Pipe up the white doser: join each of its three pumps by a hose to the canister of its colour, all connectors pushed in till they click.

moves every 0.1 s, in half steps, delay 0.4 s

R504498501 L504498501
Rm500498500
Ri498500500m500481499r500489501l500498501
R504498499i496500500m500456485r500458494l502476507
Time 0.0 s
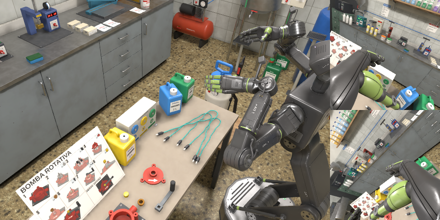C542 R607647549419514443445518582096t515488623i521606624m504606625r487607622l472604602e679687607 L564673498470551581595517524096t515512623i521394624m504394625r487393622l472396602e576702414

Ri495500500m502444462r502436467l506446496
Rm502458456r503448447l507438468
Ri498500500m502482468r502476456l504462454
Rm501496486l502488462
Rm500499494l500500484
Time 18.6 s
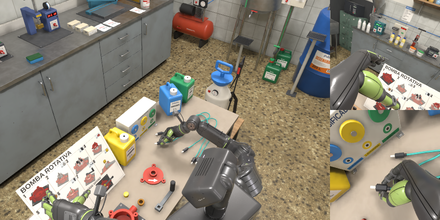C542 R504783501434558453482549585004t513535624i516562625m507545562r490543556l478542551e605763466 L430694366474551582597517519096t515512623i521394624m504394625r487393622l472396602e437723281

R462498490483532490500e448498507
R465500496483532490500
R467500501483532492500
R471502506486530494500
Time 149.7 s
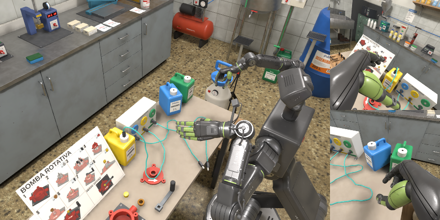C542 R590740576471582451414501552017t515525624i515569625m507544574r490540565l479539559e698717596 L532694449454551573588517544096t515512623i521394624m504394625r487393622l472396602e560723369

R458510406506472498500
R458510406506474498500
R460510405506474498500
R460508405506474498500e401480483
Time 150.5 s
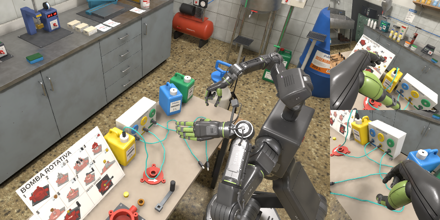C542 R572744538493587452401501516017t515525624i515569625m507544574r490540565l479539559e663709599 L531694449454551573588517544096t515512623i521394624m504394625r487393622l472396602e561723369

R460510405504474501500e407496446
R462516407504474501500
R466526412506474498500
R472540417506474498500
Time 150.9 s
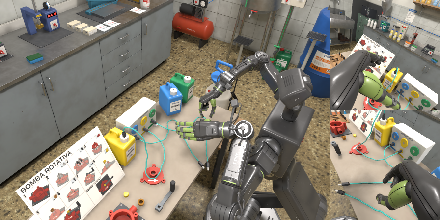C542 R563747517504590456400503496017t515525624i515569625m507544574r490540565l479539559e641705592 L531694449454551573588517544096t515512623i521394624m504394625r487393622l472396602e561723369

R479560429504478501500
R488576443504482501500e451538452
R499582461502486499500e468538468
R505582476502490499500
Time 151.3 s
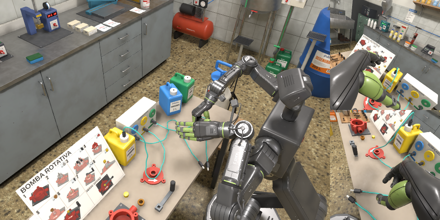C542 R554751497514591462403505475017t515525624i515569625m507544574r490540565l479539559e621706579 L531694449454551573588517544096t515512623i521394624m504394625r487393622l472396602e561723369

R507572488501494502500
R508554491501496502500
R505528496
R504508499500498500500
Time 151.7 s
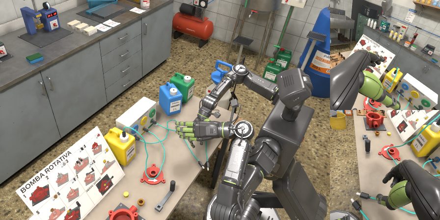C542 R550767484521592467408507461017t515525624i515569625m507544574r490540565l479539559e610714569 L531694449454551573588517544096t515512623i521394624m504394625r487393622l472396602e561722369

hold
hold
hold
hold
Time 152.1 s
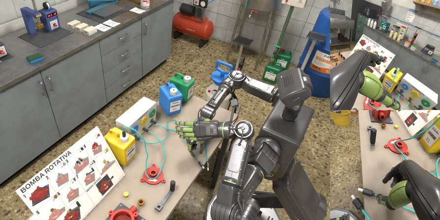C542 R551779481522592469410507458017t515525624i515569625m507544574r490540565l479539559e608721568 L531694449454551573588517544096t515512623i521394624m504394625r487393622l472396602e561722369

R501496502
R501496504
hold
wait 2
R514516490t500503500i500498500
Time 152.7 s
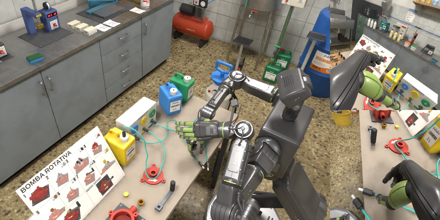C542 R551780481522592469410507457017t515525624i515569625m507544574r490540565l479539559e608722568 L531694449454551573588517544096t515512623i521394624m504394625r487393622l472396602e561723369

R525534478500498500500t501507499i501493499m500500499r500500499l500500499
R528546475501496502500t500502500i500498500m499500500r500500501l500500501
R525548478501496502500t500505499i500494499m500500499r500500499l500500499
R518542484t500498500i499502500m500500501r500500501l500500501e492520486
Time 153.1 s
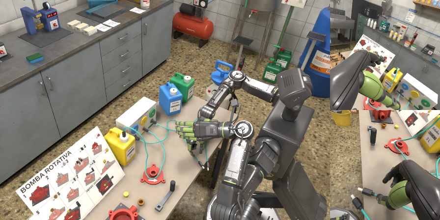C542 R551780482522592469410507457017t515525624i515569625m507544574r490540565l479539559e608722568 L531694449454551573588517544096t515512623i521394624m504394625r487393622l472396602e561723369

R510530491m500500501e492508488
R505516496t500497501e496506493
hold
Rt500504501i500501502
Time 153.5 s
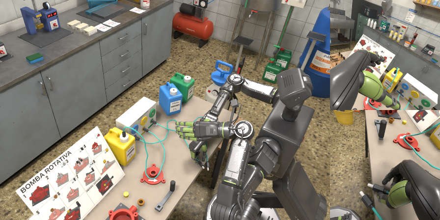C542 R557790476522593470411507455009t515530624i516564625m506544573r490540565l479539559e606726566 L531694449454551573588517544096t515512623i521394624m504394625r487393622l472396602e561723369

R506510500t500506500
Rt500507500i500500502
Rt500502500
Rt500505498i500499499l500500499
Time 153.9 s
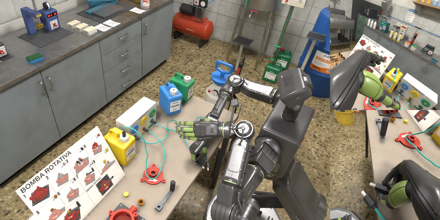C542 R557792475521593469411506455011t515527624i516563624m506544574r490540566l479539560e606727565 L531694449454551573588517544096t515512623i521394624m504394625r487393622l472396602e561722369

Rt501510497i501495498m500500497r500500497l500500497
Rt501512496i501492497l501500497
Rm500500497
R507510502496500495500m500500497r500500497l501501497
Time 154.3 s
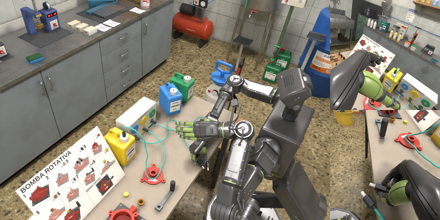C542 R556792476521593469411505456007t515530625i516561625m506544574r490540566l479539560e606727565 L531694449454551573588517544096t515512623i521394624m504394625r487393622l472396602e561723369

R507510502489500491500m500500497
R506512505482500487500m500500497r500500497
R504512505477502484500m500500497r499500497l500500498
R504512505475502484500
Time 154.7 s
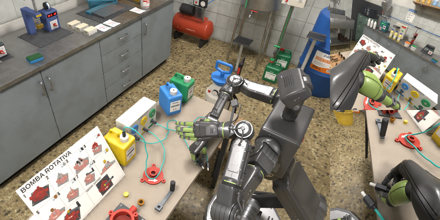C542 R556792475521593469411505455005t515533624i516562624m506544571r491540563l479539557e606727565 L531694449454551573588517544096t515512623i521394624m504394625r487393622l472396602e561723369

R504512505475502484500m500500497r500501497l500500498
R506512505479500485500
R505510503482500487500m500500497r500501498l500501498
R505510503487500491500
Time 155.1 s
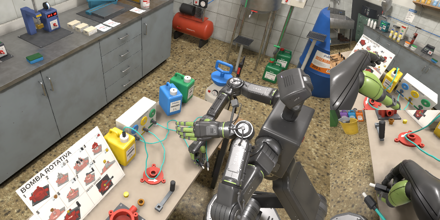C542 R556792476528584454411506456005t515532624i516561624m506544567r490540559l479540554e609734568 L531694449454551573588517544096t515512623i521394624m504394625r487393622l472396602e561723369

R507508502494500495500
R506508500m500501499r500502499l500501499
hold
hold
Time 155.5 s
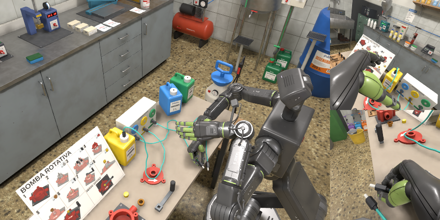C542 R556792476534573441411506456005t515532624i516561624m507544564r490541557l479541552e613745570 L531694449454551573588517544096t515512623i521394624m504394625r487393622l472396602e561723369

R504502501t500505499i500496499
R502498501t500499500i500499500m500499500r500499500
Rt500498500i500502500
R502496501t500496500i500504500
R502490501507500504500l500499501
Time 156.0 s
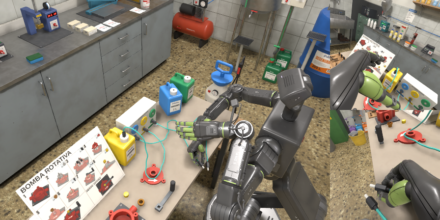C542 R556792476535572440411506456006t515532624i516561624m507545563r490543556l478542551e614747570 L531694449454551573588517544096t515512623i521394624m504394625r487393622l472396602e561723369

R502484501516498512500t500497500m500500501r500500501
R504478499522498519500t500497500i500502501m500499506r500499504l500500503e481434499
R504476499525498520500i499502501m500499508l500499503e480424495
R504476499525498520500t500498500i499502501m500500508r500499506l501498506e480424489
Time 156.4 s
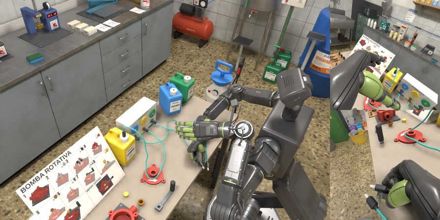C542 R557792476535573441411507455010t515529624i516564624m507544563r491542556l478542551e613746570 L531694449454551573588517544096t515512623i521394624m504394625r487393622l472396602e561723369

R504480499522500517500i499502500m500500502
R504482499518500513500i500501500m500500502r500499503l500500503
R502486501514500513500m500500502r499500502l500500502
R502492501r499500502l500500502
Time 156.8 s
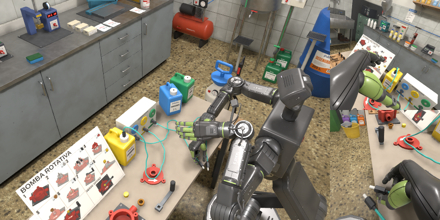C542 R556788476526586455411503455014t515526624i515567625m507543569r491541560l478541554e610734570 L531694449454551573588517544096t515512623i521394624m504394625r487393622l472396602e561723369

Rm499501502r500500502
Rr500500502
hold
Rm500500501
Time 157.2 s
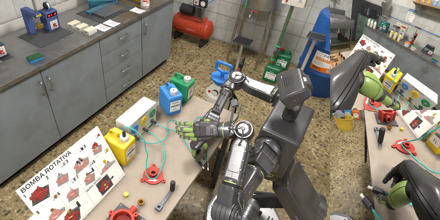C542 R556785477516593466410500455016t515525624i515568625m507543572r490540564l478539558e608723568 L531694449454551573588517544096t515512623i521394624m504394625r487393622l472396602e561722369

hold
R504500501
R504500501502500499500
hold
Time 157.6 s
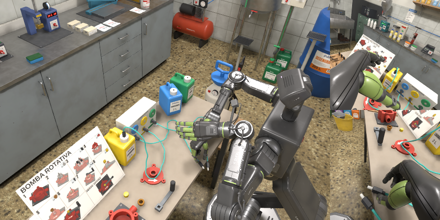C542 R556785477517593466411500455016t515525624i515569625m506544574r490540566l478539559e608723568 L531694449454551573588517544096t515512623i521394624m504394625r487393622l472396602e561722369

R502498499
hold
hold
hold
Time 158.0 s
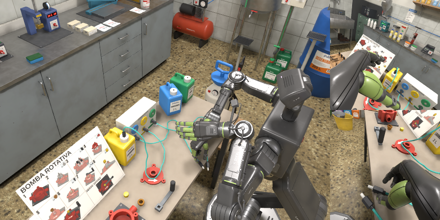C542 R557785476517593467411500455016t515525624i515569625m506543574r490540566l478539559e608723568 L531694449454551573588517544096t515512623i521394624m504394625r487393622l472396602e561722369

hold
hold
hold
hold
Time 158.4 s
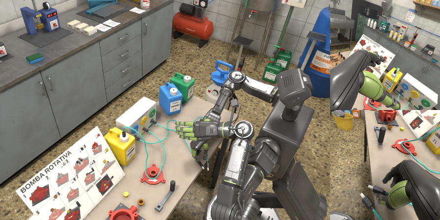C542 R556786476517593467410500455016t515525624i515569625m506543574r490540566l478539559e607722567 L531694449454551573588517544096t515512623i521394624m504394625r487393622l472396602e561722369

hold
R501516498503500495500t500501500i500499500
R501532496505498490500t500505499i500495499m500500499r500500499l501500499
R502534493504498491500t500502500i500498500m500501500r500501500l501500500
R503528495t500503499i500497499r500500499
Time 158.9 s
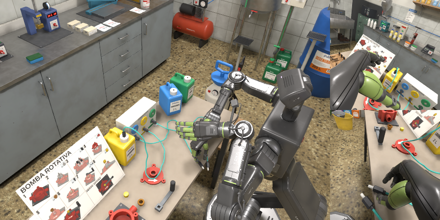C542 R557786476517593467411500455016t515525624i515569625m506543574r490540566l478539559e607722567 L531694449454551573588517544096t515512623i521394624m504394625r487393622l472396602e561722369

R506516498t500498500i500502500m500500501r500500501
Rt500502500i500499500m500500499r500500499
R507510502t500506499i500495499m500500497r500500497l500500498
Rt501509498i501492499m500500497
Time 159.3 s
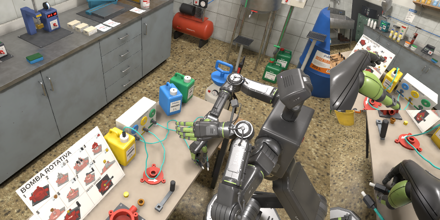C542 R557791475522592469411506455012t515528624i515566625m506543574r490540565l479539559e606725565 L531694449454551573588517544096t515512623i521394624m504394625r487393622l472396602e561722369

Rm500500497r500500497l501500497
R507510502501500498500t501506498m500500497r500500497
R507510504494502493500i500495499m500500497l501501498e504506505
R506510505485502490500i500494499m500500497r500500497l500500498
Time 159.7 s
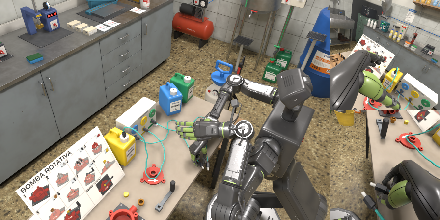C542 R556792475522592468411505455009t515530624i516564624m506544573r490540565l479539559e605726564 L531694449454551573588517544096t515512623i521394624m504394625r487393622l472396602e561722369

R504510507477502486500m500500497l500500498
R504512507475502484500t500507499m500500497r500501497l500500498
R504512507477502484500m500500497l500501498
R504510505477500486500m500500497r500501498l500501498
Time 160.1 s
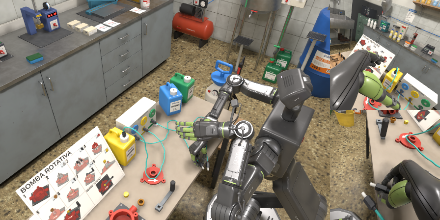C542 R556792475523591466411505455006t515532623i516562624m506544569r490540561l479540556e606726565 L531694449454551573588517544096t515512623i521394624m504394625r487393622l472396602e561722369

R505510503480500487500t501508498i501493498l500501498
R505510503484502488500m500501498r499501499
R505508503491500492500l500501499
hold
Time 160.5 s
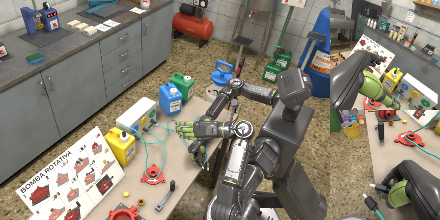C542 R556792475530581450411506456006t515532623i516561624m506544566r490541558l479540553e610737569 L531694449454551573588517544096t515512623i521394624m504394625r487393622l472396602e561723369

R506506500500500500500t500508498r500501499
hold
hold
R504502501t500506499i500495499
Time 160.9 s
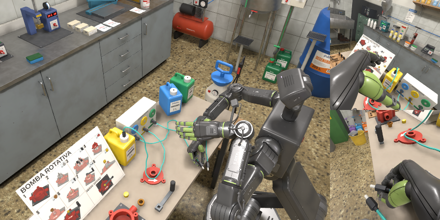C542 R556792476535572440411506455006t516532624i516561624m506545563r490542557l478541551e613746569 L531694449454551573588517544096t515512623i521394624m504394625r487393622l472396602e561723369

R502498501t500502500i500498500
Rt500499500i500501500
R502496501t500497500i500503500
R502492501508500506500t500497500
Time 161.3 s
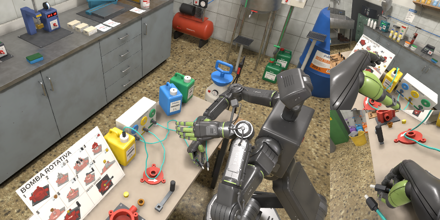C542 R556792476535572440411506456006t516532624i516561624m506545563r490542556l478542551e613746570 L531694449454551573588517544096t515512623i521394624m504394625r487393622l472396602e561723369

R502484501516500512500
R504478499522500517500t500497500i500502500m500499503r500499502l500499502e481424499
R506476498525500520500t500497500i500503500m500499506r500499504l500499503
R506476500525500520500i499503501m500500507l501498506
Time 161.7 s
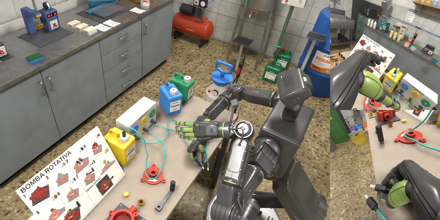C542 R556792476535572441411506455009t515530624i516563624m506545563r490542556l478542551e613745570 L531694449454551573588517544096t515512623i521394624m504394625r487393622l472396602e561723369

R504478501523500516500t500498500i499503501m500500506r500499506l500499504
R504482499518498513500m500500502l500500503
R504488501515500510500m500500502r500499505l500500502
R504492501508500506500m500500502r500500502
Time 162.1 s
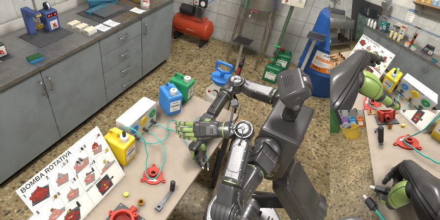C542 R556788476525585454410502456014t515526624i516566624m506544567r490541559l478541553e609731569 L531694449454551573588517544096t515512623i521394624m504394625r487393622l472396602e561723369

Rr500500502
Rm500500502l501500501
R501498502500500500500m500500502
hold
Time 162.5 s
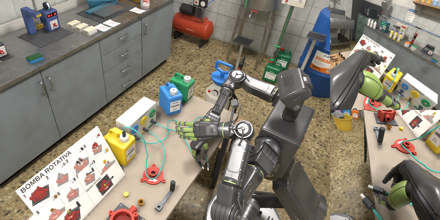C542 R556786476517593466410500456016t515525624i515568625m507544571r490540565l478540558e607720567 L531694449454551573588517544096t515512623i521394624m504394625r487393622l472396602e561723369

Rl500499501
hold
hold
hold
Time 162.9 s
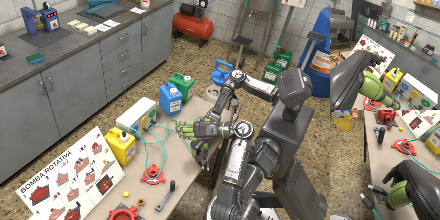C542 R556785476516593466410500456016t515525624i515568625m507544573r490540566l479540559e607720567 L531694449454551573588517544096t515512623i521394624m504394625r487393622l472396602e561722369

hold
hold
hold
R501516496505502494500t500502501i500498500e489500482
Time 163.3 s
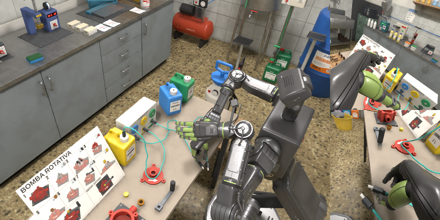C542 R556785476516593466410500456016t515525624i515568625m507544574r490540566l478539560e607720567 L531694449454551573588517544096t515512623i521394624m504394625r487393622l472396602e561723369

R500534494507502490500t500503500i500496499e481504470
R502538493505502490500t500502500i500498500
R505532494t500504499i500496499
R504518499t500499500i500501500
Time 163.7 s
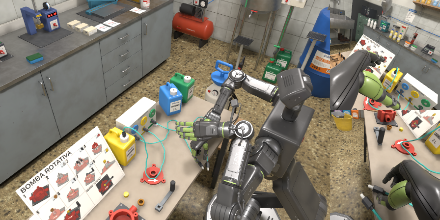C542 R556786476517593467410501456016t515525624i515568625m507544574r490540566l478539560e607720567 L531694449454551573588517544096t515512623i521394624m504394625r487393622l472396602e561723369

Rt500503499i500499500r500500499l501500499
Rt500507499i500496500m500500497r500500497l501501498
Rt501510498i501494499l501500497
Rm500500497r500500497l501500497
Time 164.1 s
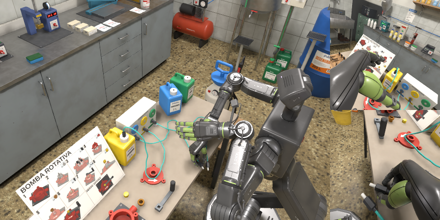C542 R556792475521593468410506458010t515528624i516563624m507544574r490540566l478539560e605722563 L531694449454551573588517544096t515512623i521394624m504394625r487393622l472396602e561722369

R509514502496500495500i501493498m500500497r500500497l500500498
R509514504489500491500i500494499m500500497r500500497l500500498
R508514506482500487500t500507498m500500497r500500497l500500498
R506514507477502486500m500500497r500500497l501501498
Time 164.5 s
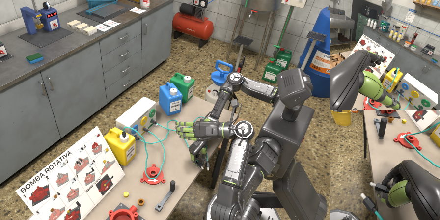C542 R556792475520593468410505458006t515532623i516562624m507544571r490540564l479539557e604722563 L531694449454551573588517544096t515512623i521394624m504394625r487393622l472396602e561723369

R506514507475502484500i500494499m500500497l501501498
R506514505475500484500m500500497r500501497l500501498
R507514504477500486500
R507514504482500489500t501508498m500501497l500501499
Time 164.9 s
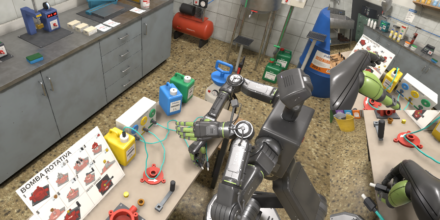C542 R556792475525587458410506458006t515532623i516561624m507544568r490540560l479539554e606726565 L531694449454551573588517544096t515512623i521394624m504394625r487393622l472396602e561723369

R507514502489500491500
Ri501493498r499501499l500501499
hold
hold
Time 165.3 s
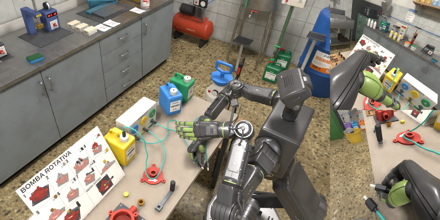C542 R556792475532575442410506458006t515532623i516561624m507544565r490541557l479540552e611739569 L531694449454551573588517544096t515512623i521394624m504394625r487393622l472396602e561723369

R504504501t500504499i500497499
R502498501t500501500i500501500r501500500
R502496501t500498500i500502500
R502496499502500501500t500499500
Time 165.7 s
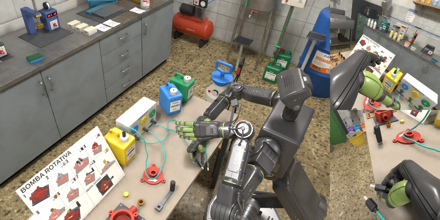C542 R556792475533572439410506458006t516532624i516561624m507545563r490542556l478542551e612743570 L531694449454551573588517544096t515512623i521394624m504394625r487393622l472396602e561723369

R502494499514500506500e484456494
R503492497527500513500
R507490496534498515500l500500501
R507490494536498515500t500499500m500499502r499499502
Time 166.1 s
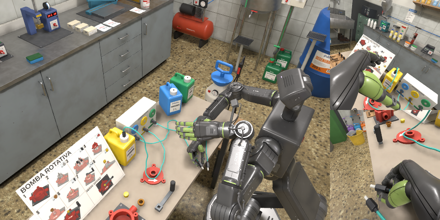C542 R556792475534573440410507457009t516530624i516563624m507545563r491542556l478542551e612743569 L531694449454551573588517544096t515512623i521394624m504394625r487393622l472396602e561723369

R507492494536498515500t500498500i499502501m500499505r499500504
R507496494534498515500t500497500i499503501m500498507r500499503l501497503e483460470
R505508496524500510500i499503501m500498505r500499506l500499503e488510481
R504520499512500505500t500499501m499500506l501497504e494534493
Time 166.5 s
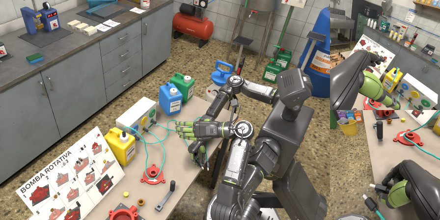C542 R556792475529584454410508458009t516530624i516563624m507545563r491542556l478542551e607729567 L531694449454551573588517544096t515512623i521394624m504394625r487393622l472396602e561723369

R502520501505500503500r500500504l500499505e498526492
Rt499504500i499500501m499501504r500500503e497514497
R507518504t500506500l500501503
hold
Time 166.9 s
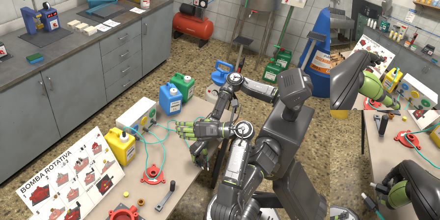C542 R556792474520595475409508459011t515527624i516564624m507542569r490540562l478540555e603721561 L531694449454551573588517544096t515512623i521394624m504394625r487393622l472396602e561722369

Rt500501500i499504501
Rt500505498i500500501r500500499l500500499
Rt501509497i501496499m500500497r500500497l500500497
Rt501510497i501494499l501500497
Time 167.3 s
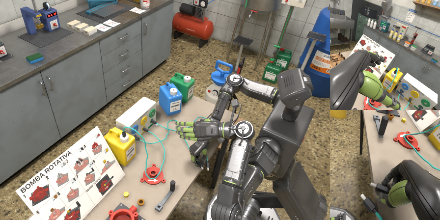C542 R555792474517596476409506460008t515530625i516562624m506543574r490540566l478539559e603723561 L531694449454551573588517544096t515512623i521394624m504394625r487393622l472396602e561723369

Rt501510497i501493498m501500497r500500497
R507518504496500493500m501500497r500500497l501501498
R506518507486500487500i500494499m500500497l501500498
R507518508477502484500m500500497r500500497l500500498
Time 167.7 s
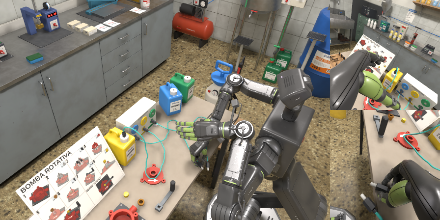C542 R555792474517596476409506460006t515532624i516562624m506543573r490540565l478539558e603723561 L531694449454551573588517544096t515512623i521394624m504394625r487393622l472396602e561723369

R507520508472502481500m500500497r500500497l500500498
R507520508469502480500
R506520507470502482500m500500497r500501498l500501498
R506520505472502483500
